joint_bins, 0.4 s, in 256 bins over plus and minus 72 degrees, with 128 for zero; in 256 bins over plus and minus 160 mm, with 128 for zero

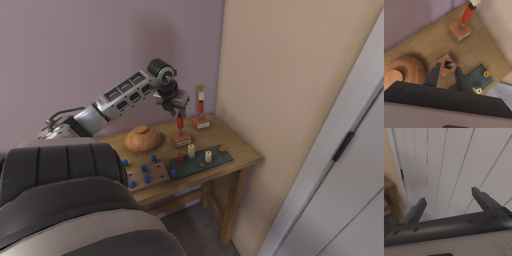R joints 8 47 63 134 -88 89 -26, 339 -377 380, 92 35 -18, 39 -81 43, 110. L joints -20 69 40 103 -120 89 28, 380 580 147, 38 24 -89, 53 -85 0, 35. Torso joints 432. Base. Head 55 33. Camera 91 73 465, 48 68 -55, 82 -57 0

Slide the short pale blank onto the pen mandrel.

128 128 128 128 128 128 128 255 125 122 127 140 137 125 106 82 128 128 128 128 128 128
